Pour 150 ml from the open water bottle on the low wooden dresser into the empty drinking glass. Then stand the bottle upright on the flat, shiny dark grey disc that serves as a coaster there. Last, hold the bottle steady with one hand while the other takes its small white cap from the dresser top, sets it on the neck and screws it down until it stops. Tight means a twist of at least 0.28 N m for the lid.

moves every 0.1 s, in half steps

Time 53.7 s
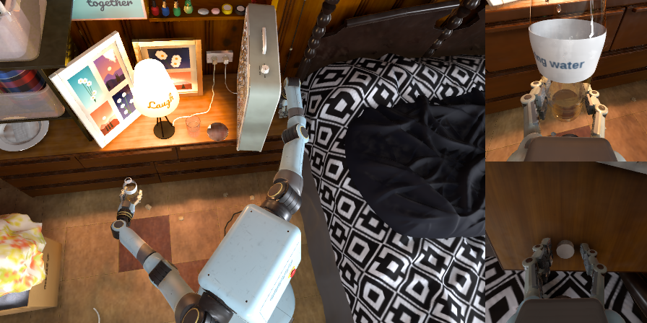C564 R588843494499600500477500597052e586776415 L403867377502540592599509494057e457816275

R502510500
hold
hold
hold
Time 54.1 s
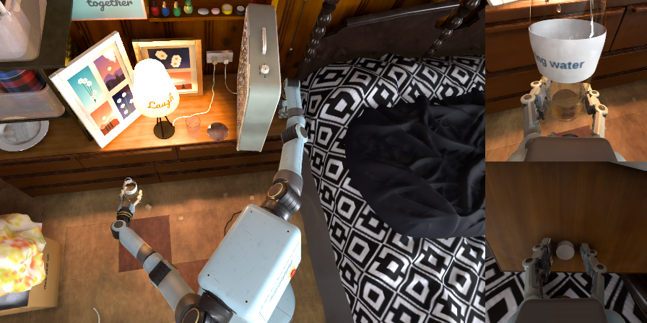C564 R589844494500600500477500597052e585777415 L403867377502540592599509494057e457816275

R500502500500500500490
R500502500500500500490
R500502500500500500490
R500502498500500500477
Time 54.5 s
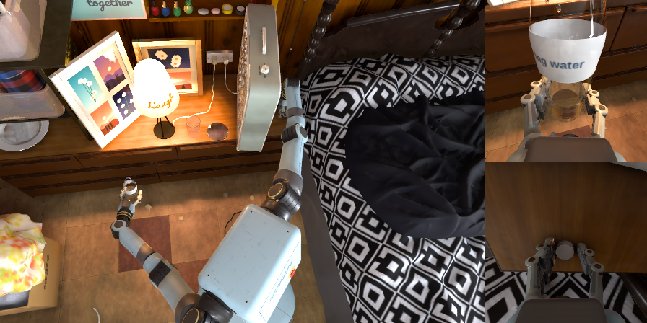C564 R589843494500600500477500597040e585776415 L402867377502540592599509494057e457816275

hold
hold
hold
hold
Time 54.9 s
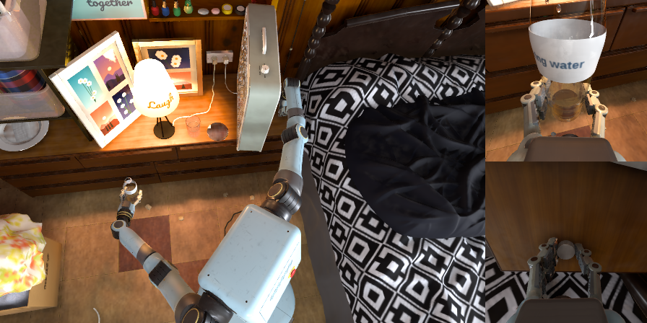C564 R589843494500600500477500597030e585777415 L402867377503540592599509494057e457816275

hold
hold
hold
hold
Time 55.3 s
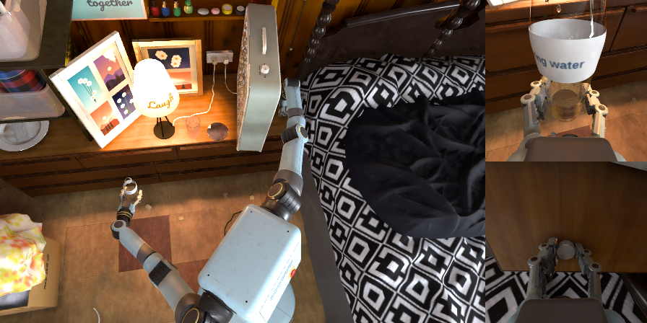C564 R589843494500600500477500597030e585777415 L403867377503540592599509494057e457816275

R498498500
R498492500
R498476500
R502460498
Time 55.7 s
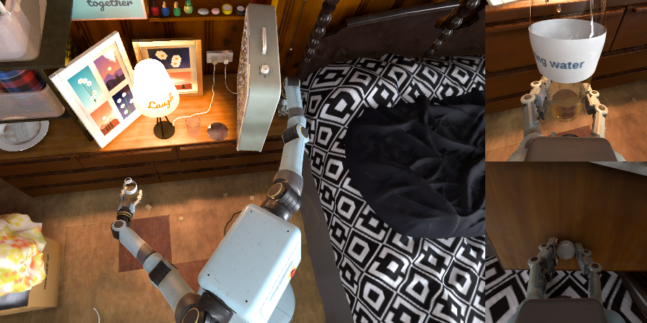C564 R588841494500600500477500597030e586776415 L403867377503540592599509494057e457817275

R502456498
R500466498
R500480500
hold
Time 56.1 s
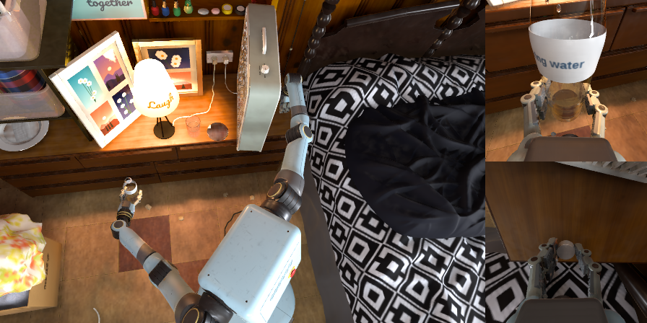C564 R589835494500600500477500597030e589774414 L402867377502540592599509494057e457816275

hold
hold
R500498498
E502500
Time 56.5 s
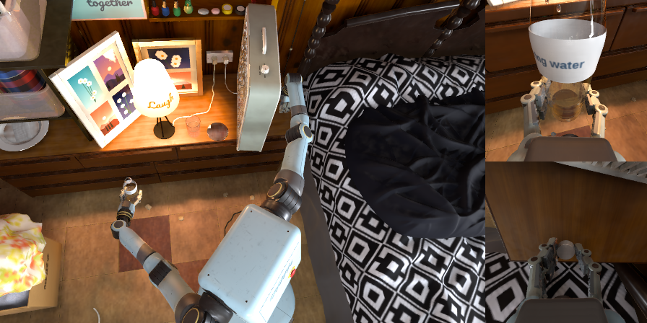C564 R589835494500600500477500597030e589774414 L402867377502540592599509494057e457816275

E519500
E548500
E581500
E601500
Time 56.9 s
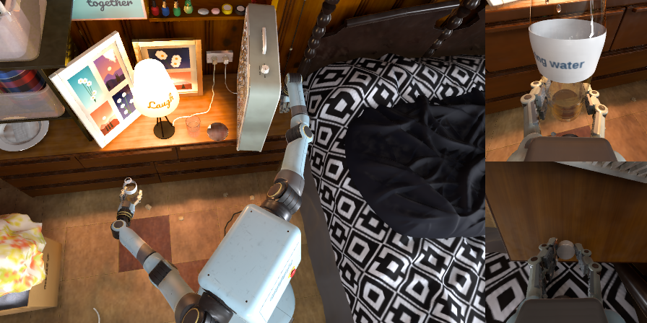C564 R589835494500600500477500597030e590774414 L402867377502540592599509494057e457816275

E601500
E579500
hold
hold
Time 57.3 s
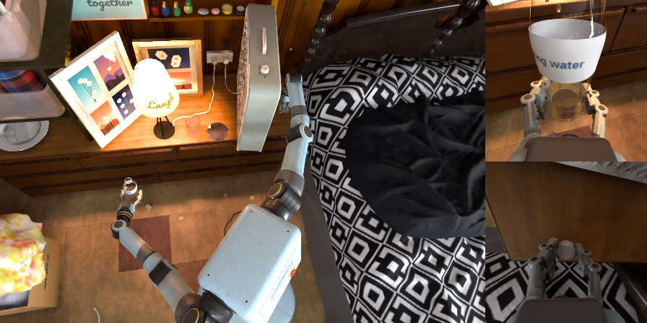C564 R589835494500600500477500597030e589774414 L402867377502540592599509494057e457816275

hold
hold
hold
hold
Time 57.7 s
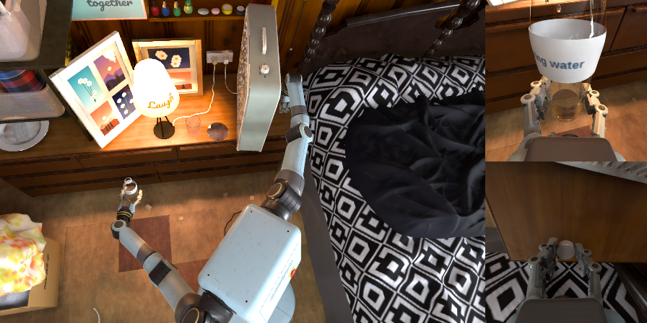C564 R589835494500600500477500597030e589774414 L403867377502540592599509494057e457816275

hold
R497484503500498500500
R495464509502496501500
R491430516505492504500
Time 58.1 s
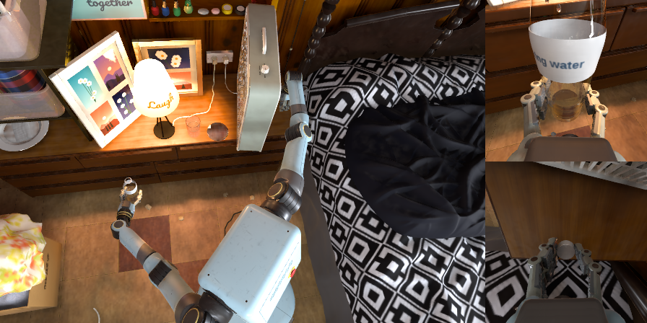C564 R588830495499600501475499597030e588773415 L402867377502540592599509494057e457816275

R489406522508488507500
R487388524510486506500
R487382524512484508500
R489378522513484509500
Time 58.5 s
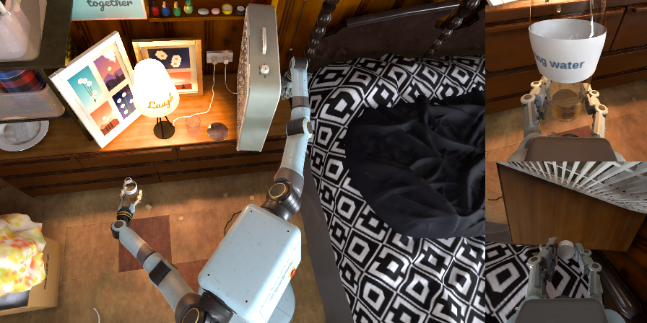C564 R585808500494600507466491594030e587765417 L403867377502540592599509494057e457816275

R487378521514484512500
R487378518517486514500
R488378514519486514500
R492376512521486513500
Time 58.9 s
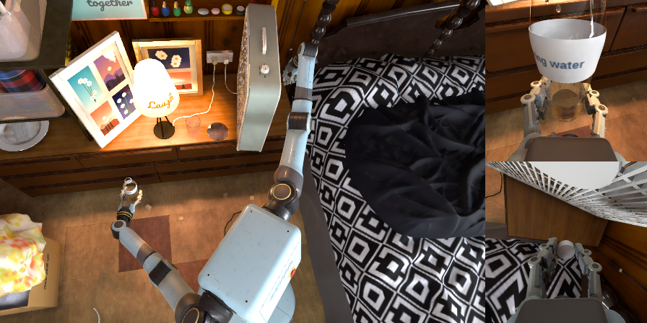C564 R583783503484597518458477588030e585756418 L403867377502540592599509494057e457816275

R491376511521484516500
R489376506522484517500
R490374502525484517500
R490374499525484517500
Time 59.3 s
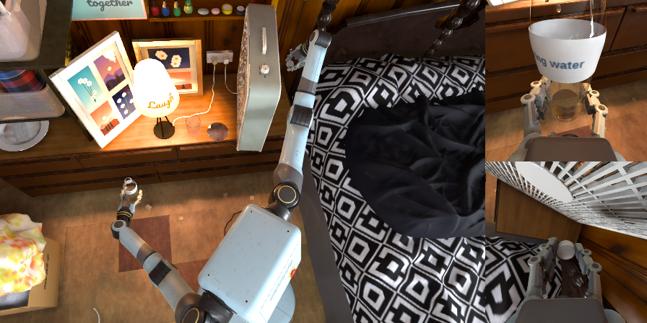C564 R582758504471591530453459578030e583746419 L403867377503540592599509494057e457816275

R486374498527484518500
R484374494527486518500
R482374490527486515500
R479374487527484515500
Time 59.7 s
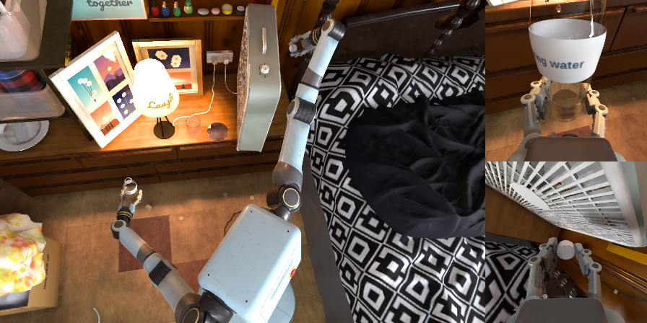C564 R578733503457580542451440564030e581734417 L403867377503540592599509494057e457816275

R476376485528484514500
R472378481528486514500
R466380478526486512500
R457384473525484508500
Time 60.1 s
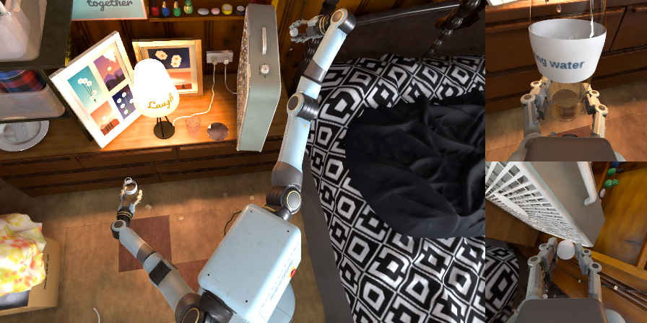C564 R572709499445567550452426546030e578722414 L402867377503540592599509494057e457816275

R450386469523484504500
R440394469521486503500
R430402465520486501500
R420414464518486497500
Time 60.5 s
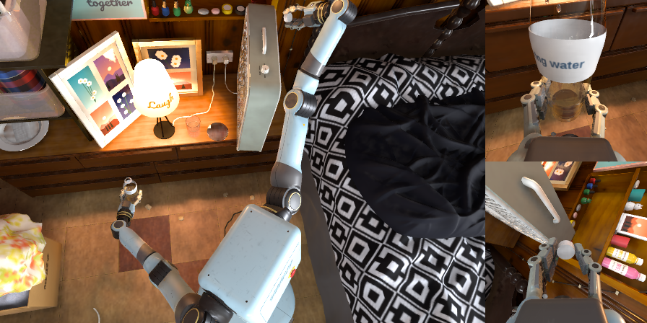C564 R560688492440559553448420530030e573712410 L403867377502540592599509494057e457816275

R410424464515484495500
R401436464512484492500
R397448463511484491500
R390462465509482489500
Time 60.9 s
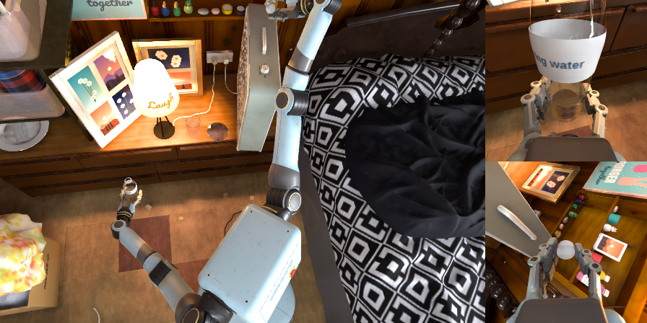C564 R540676485437558552441421517030e563705407 L403867377502540592599509494057e457816275

R386472464508482491500
R384480462508480491500
R385488461506480490500
R384498460505480488500
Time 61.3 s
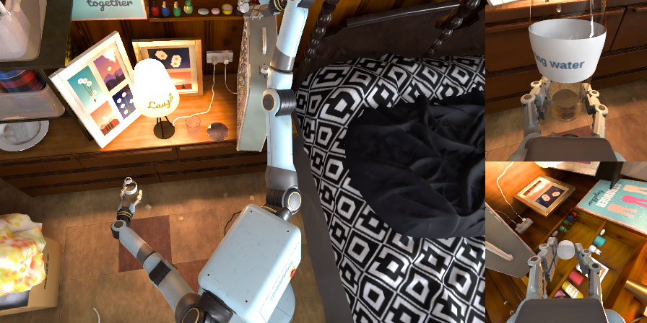C564 R516673477435561546433426505030e551702404 L402867377502540592599509494057e457816275

R385504458504482490500
R385510458502482489500
R388516455502480489500
R390520452502480489500
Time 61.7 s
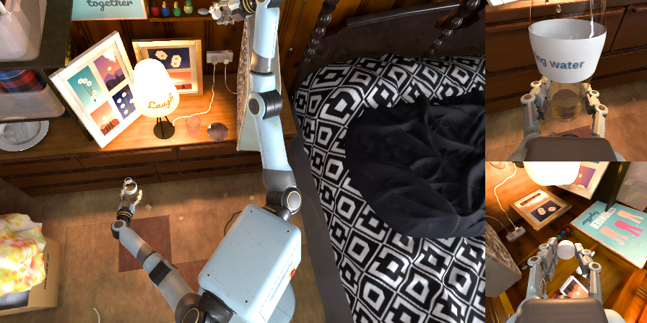C564 R493676468435566539427432494030e539703401 L402867377502540592599509494057e457816275

R393526452502480489500
R393532449501480487500
R396534446501480487500
R397538445501480487500
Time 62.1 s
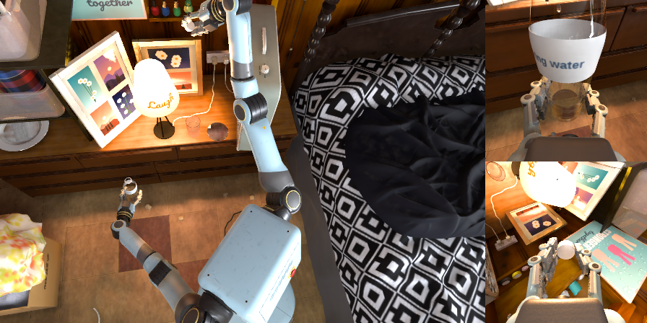C564 R471683458437571531423439484030e528705398 L402867377502540592599509494057e457816275

R400542444499480489500
R404546443501480490500
R407550440501482487500
R411554438501482487500
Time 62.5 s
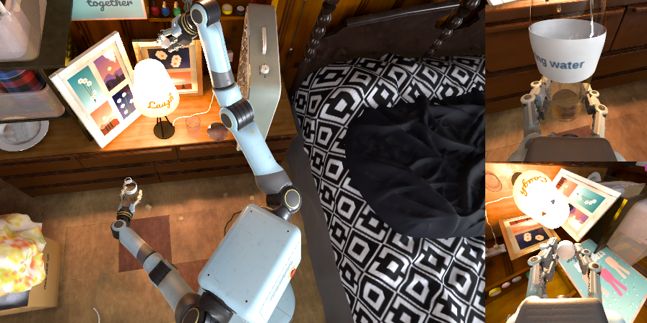C564 R451693447440577523420446473030e517710394 L402868377502540592599509494057e457816275

R413558435499480486500
R418564436499480486500
R421566436499480486500
R426570435499480486500
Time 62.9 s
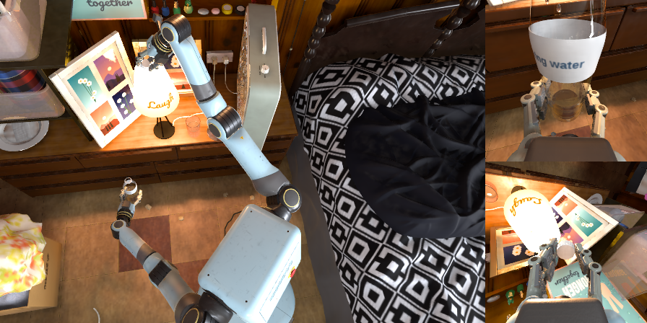C564 R434706434445582515420454462030e507715388 L402867377502540592599509494057e457816275

R431574437499480486500
R433580436499482486500
R439584436498482485500
R445588438498482485500
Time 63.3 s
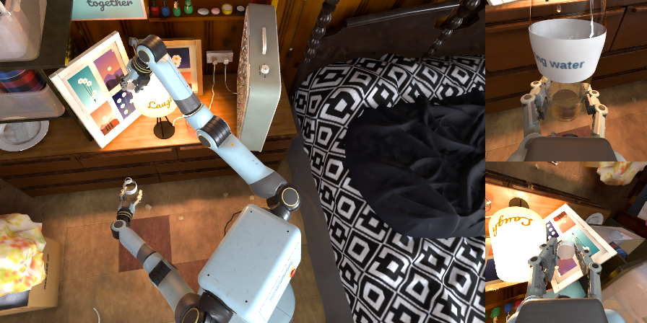C564 R421723421453588507421462452030e498723383 L402868377502540592599509494057e457816275

R451592441498480485500
R455598442498480485500
R459600443498482485500
R466602444498482485500
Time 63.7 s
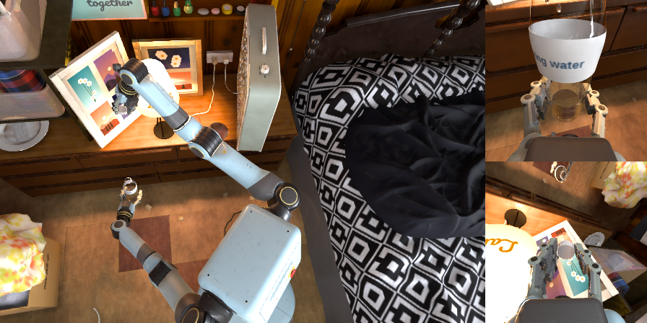C564 R412743410463593500424469443030e491733378 L402867377502540592599509494057e457816275

R471604445499482483500
R477608448499480483500
R479608448498482485500
R485608447499482486500
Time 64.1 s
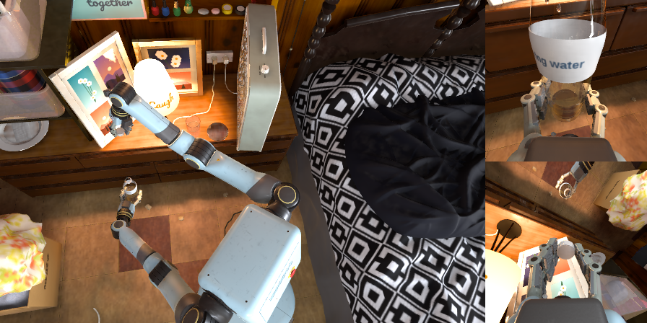C564 R407765399474596495429477433030e486745373 L402867377502540592599509494057e457816275

R488608447499482486500
R492610448499482486500
R495610448498482487500
R497610449499482489500
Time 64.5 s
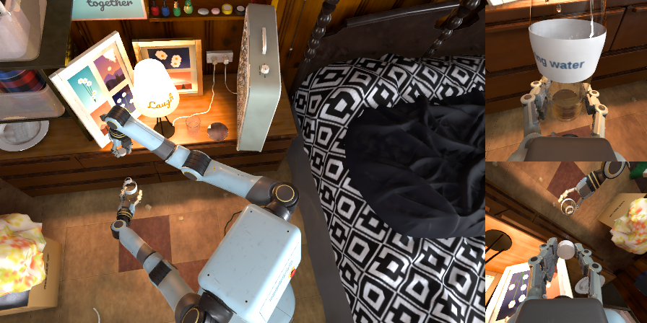C564 R405787389484598491436483425030e483758367 L402867377502540592599509494057e457816275

R498608448499482489500
R502606449499484489500
R504598453501486490500
R503574463501488493500
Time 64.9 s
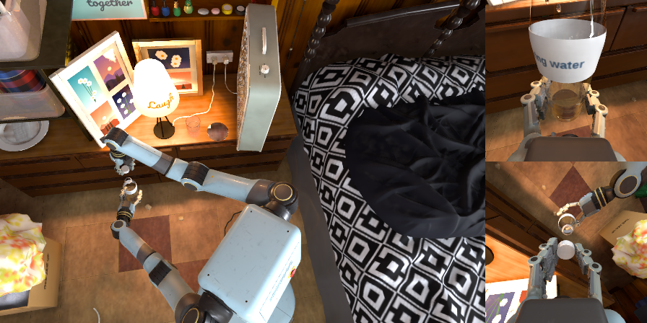C564 R405808379492599490444488418030e483770360 L402868377502540592599509494057e457816275

R503548476501492496500
R502520489
hold
hold
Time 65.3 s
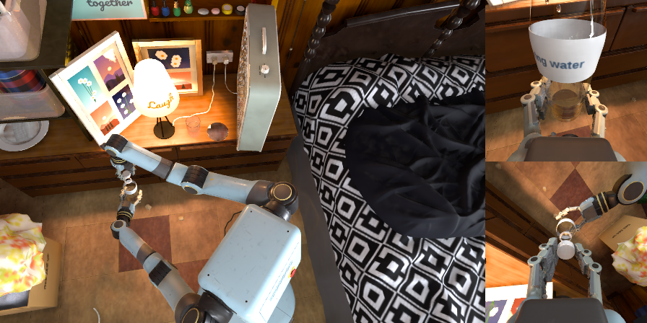C564 R405813377494599490446488417030e483773358 L402867377503540592599509494057e457816275

hold
hold
R500506500
R497512500
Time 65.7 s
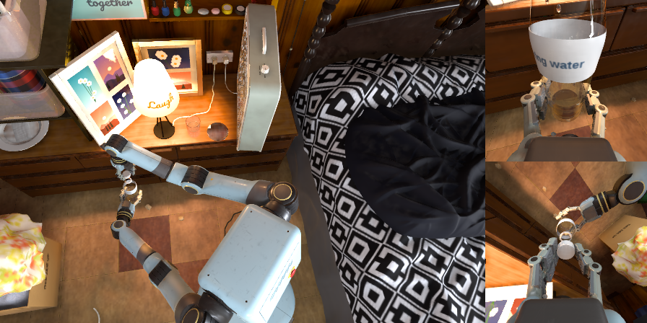C564 R405814377494599490446488417030e483773358 L402867377502540592599509494057e457816275

R497522500
R496526502
R496530499
R496526499
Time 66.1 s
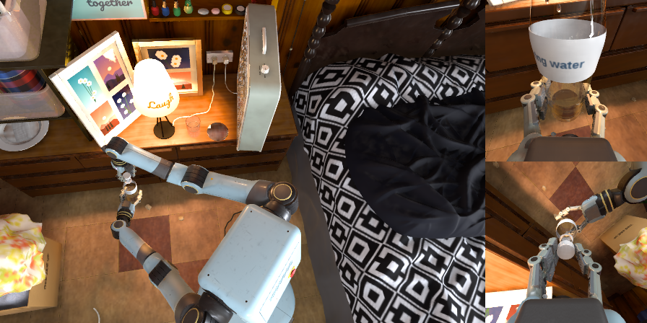C564 R404819377494599490446489417030e483773358 L402868377502540592599509494057e457816275

R498520499
R498512499
R501508498
hold
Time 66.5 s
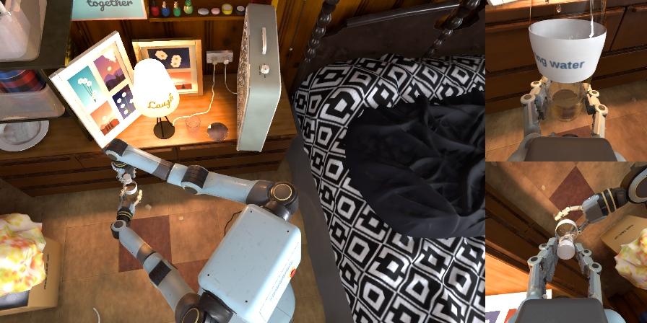C564 R404822377494599490446488417030e483773358 L402867377503540592599509494057e457816275

R501502498
hold
R500498500
hold
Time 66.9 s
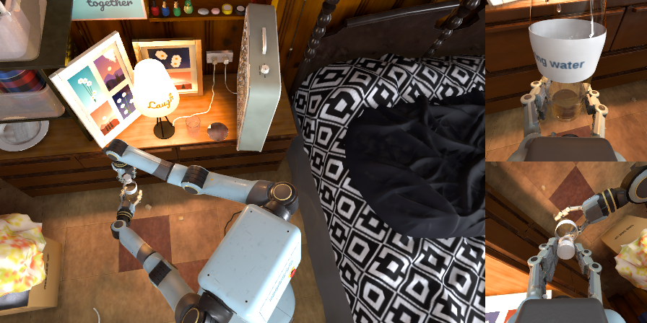C564 R404822377494599490446489417030e483773358 L402867377503540592599509494057e457816275

hold
R500498500
R500496500
hold
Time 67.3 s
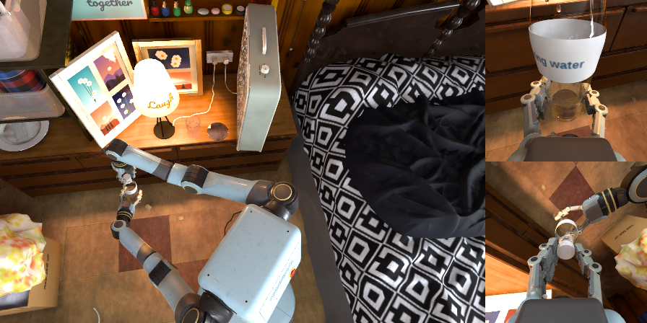C564 R404822377494599490446489417030e483773358 L402867377503540592599509494057e457816275

R500498500
R500502500
R501502498
R501504498
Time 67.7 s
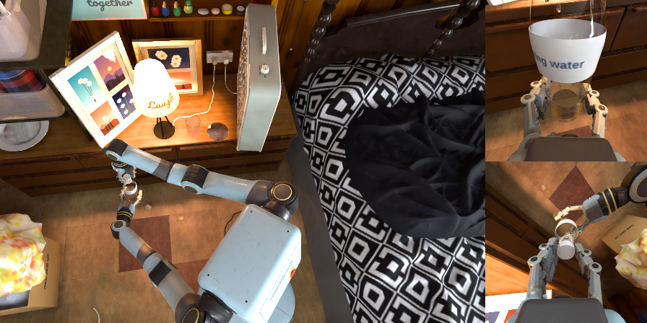C564 R404823377494599490446488417030e483773358 L402867377503540592599509494057e457816275

R500504497
hold
R501502498
R501504498
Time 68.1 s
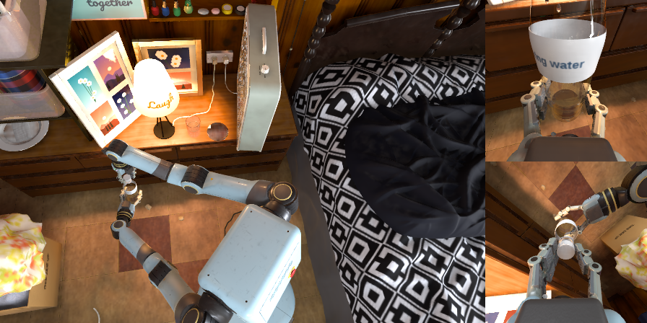C564 R403823377494599490446488417030e483773358 L403868377503540592599508494057e457816275

R501506498
hold
hold
R501502498
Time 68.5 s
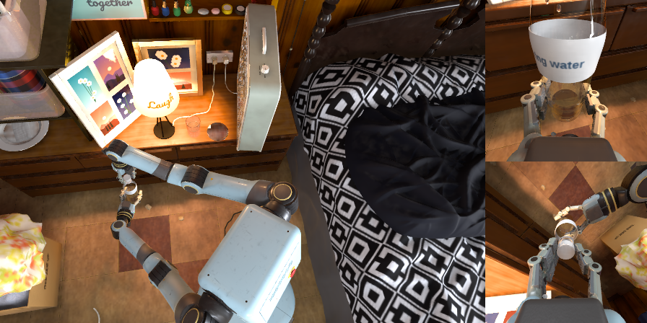C564 R403823377494599490446488417030e483773358 L403868377503540592599508494057e457816275

R501498498
R502496501
R502494501
R502494501
